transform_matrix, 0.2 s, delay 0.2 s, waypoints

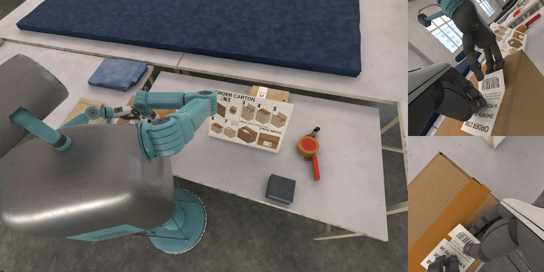R 400 -68 992, 41 62 -66, -32 -59 -75, 13, tips 15 33 125, 21 61 126, 5 61 124. L 429 -14 977, 8 -38 -92, -18 90 -39, 0, tips 13 -50 120, 21 -49 125, 2 -48 123. Base. Camera -276 -348 1850, 50 0 -87, -19 -98 -11
right matrix: 0.854 -0.318 0.411 0.400 -0.518 -0.585 0.624 -0.068 0.042 -0.746 -0.665 0.992; gripper: 0.013; thumb: 0.015 0.033 0.125; index: 0.021 0.061 0.126; middle: 0.005 0.061 0.124
left matrix: -0.980 -0.180 0.082 0.429 -0.198 0.904 -0.379 -0.014 -0.006 -0.388 -0.922 0.977; gripper: 0.000; thumb: 0.013 -0.050 0.120; index: 0.021 -0.049 0.125; middle: 0.002 -0.048 0.123
base: 0.000 0.000 0.000

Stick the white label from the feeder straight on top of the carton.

right matrix: 0.854 -0.318 0.410 0.400 -0.518 -0.587 0.623 -0.070 0.043 -0.745 -0.666 0.994; gripper: 0.016; thumb: 0.015 0.033 0.124; index: 0.021 0.061 0.125; middle: 0.005 0.066 0.126
left matrix: -0.981 -0.177 0.077 0.428 -0.193 0.910 -0.366 -0.013 -0.005 -0.374 -0.927 0.969; thumb: 0.013 -0.043 0.120; index: 0.023 -0.049 0.125; middle: 0.003 -0.049 0.125
